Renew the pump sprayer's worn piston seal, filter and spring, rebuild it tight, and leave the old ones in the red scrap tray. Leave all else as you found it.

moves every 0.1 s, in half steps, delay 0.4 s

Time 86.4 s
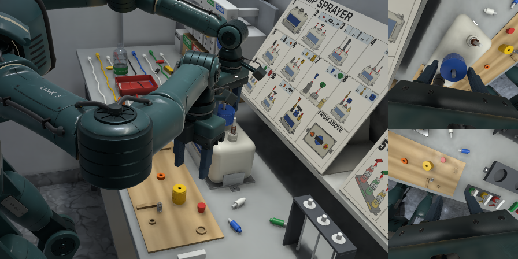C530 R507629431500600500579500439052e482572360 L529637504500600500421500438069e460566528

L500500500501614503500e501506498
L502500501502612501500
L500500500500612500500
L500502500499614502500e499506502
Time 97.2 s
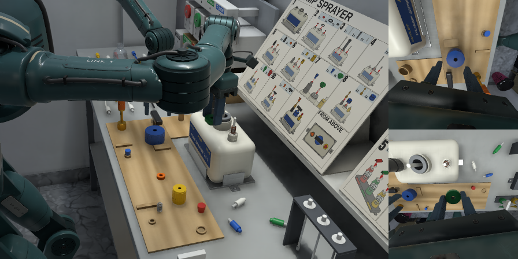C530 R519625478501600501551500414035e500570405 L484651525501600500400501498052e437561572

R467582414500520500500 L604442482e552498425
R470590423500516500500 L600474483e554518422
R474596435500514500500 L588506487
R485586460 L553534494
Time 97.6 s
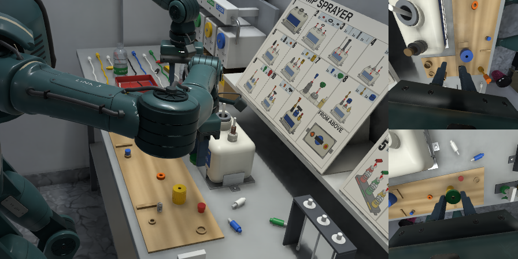C530 R510642455500600501534501406035e496576384 L501627523500600500400500498032e440553566

R495568485500504500500 L522548499
R499546497 L506536502
R500528500
R500512500 L500502500
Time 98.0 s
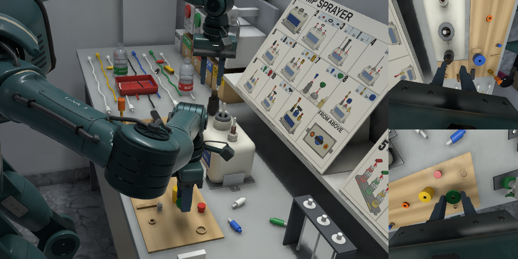C530 R505662440500600501522501403035e489583370 L521623520500600500400500498032e451556550

R500506500
hold
hold
R500500500
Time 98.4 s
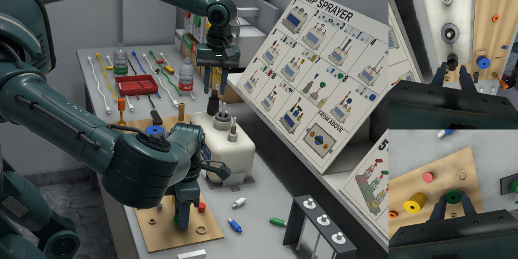C530 R504670439500600501521501402035e488588370 L522629520500600500400500498032e454561547

hold
hold
hold
R502500501500500500517 L502500501
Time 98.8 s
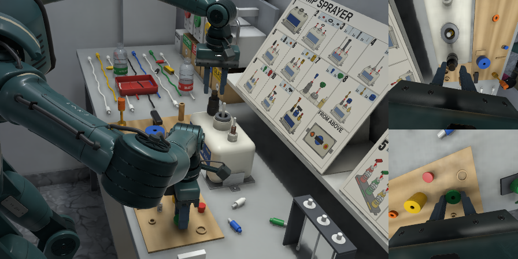C530 R504670439500600501521501402035e488588370 L522629520500600500400500498032e454561548

L506500502500500500477
R500500500
hold
hold
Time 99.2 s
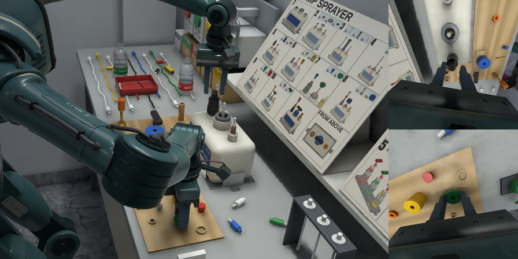C530 R504670439500600501521501402035e488588370 L522629520500600500400500498032e453561548

hold
hold
L500496500
L500480500
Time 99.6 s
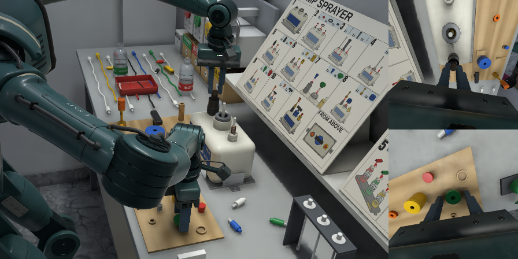C530 R505670439500600501521501402052e488588370 L523629520500600500400500498015e454561547

R500496500 L499458502
R500478500 L489438517
R500458500500504500476 L478430539
R502436494500518500500 L460442571e456458563
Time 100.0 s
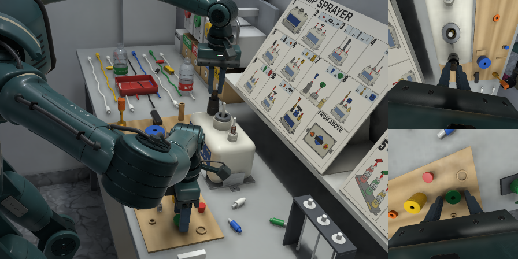C530 R505670439500600501521501402052e488588370 L523628520500600500400500498014e454561547

R505420487500534500500 L447462594499500502500e444470580
R507408481500546500500 L440482606e435482585
R508402477499554502500 L438496607e432494582
R509402476499558502500 L438506607e430500575
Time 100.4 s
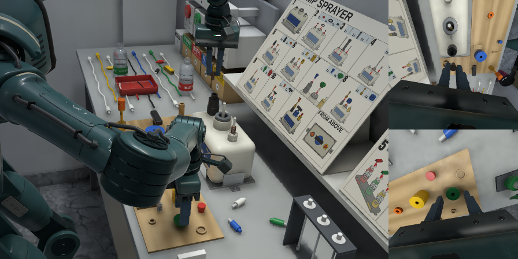C530 R505664439500600501519501402045e488586369 L520615526501600500400501498014e451555551

R508406477498556499500 L439512605e429504566
R506424483498546499500 L440520606
R507446488499532502500 L440524606
R505472493499516502500 L440530606
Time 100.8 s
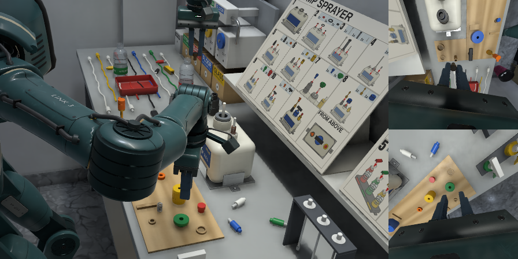C530 R506644434500600501483501401028e485579363 L507612548501600500400501498014e437551569

R501492498500506500500 L441532604e434518540
L442538602
L443542599500500500500
L446550597
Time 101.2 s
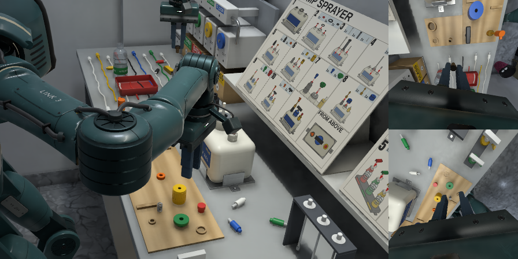C530 R507629431500600501455501411028e482574360 L493616571501600500400501498014e421553582

L446556595
L448566590e465528515
L453574583500500500500e475528510
L462586571e487532506
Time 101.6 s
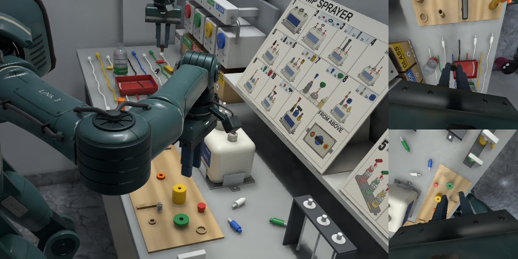C530 R507629431500600501454501411028e482573360 L481625592501600500400501498014e408558590

L469592557e499536504
L481582534e508530501
L493562514
L499534502
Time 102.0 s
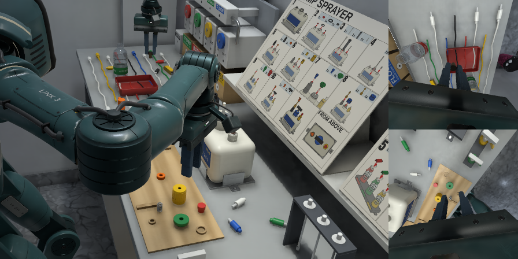C530 R507629431500600501454501411028e482573360 L470640611500600500400500498014e400565593

hold
hold
L500498500
L499502502
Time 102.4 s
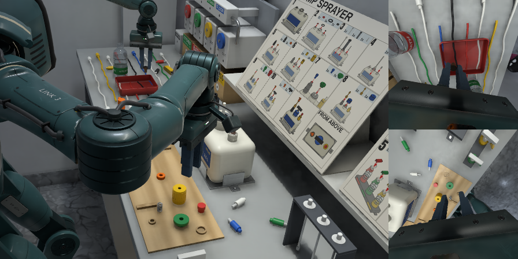C530 R507629431500600501454501411028e482573360 L466655618500600500400500498014e401572593

L499522508
L500544513
L501562509
L501564504
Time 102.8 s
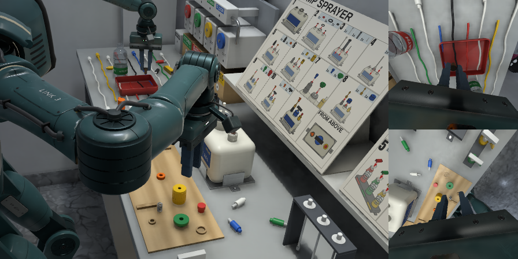C530 R507629431500600501454501411028e482573360 L466656618500600500400500498014e401572593

L500542500
L500516500500500500518
hold
hold
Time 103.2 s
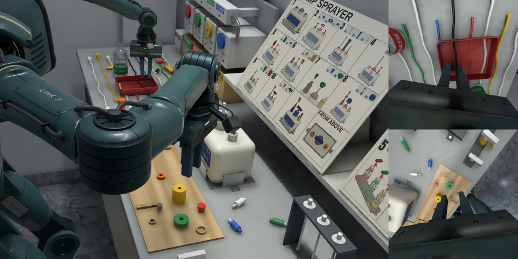C530 R507629431500600501454501411028e482573360 L466666619500600500400500498014e404576592

hold
R502498505 L499494502
R509492527 L500470500
R517484553 L500440500
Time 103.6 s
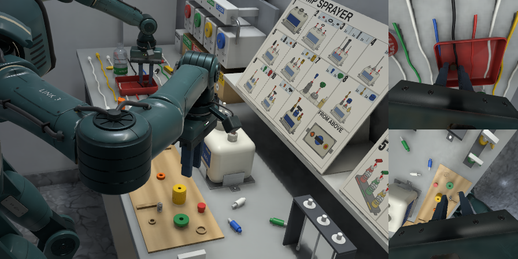C530 R507629431500600501454501411028e482573360 L466670619500600500400500498023e406579592

R523476583 L499408497
R528472604 L497388490498502499508e468446507
R533472614 L499388468494504500500
R533474614e545478612 L498398442487508502500
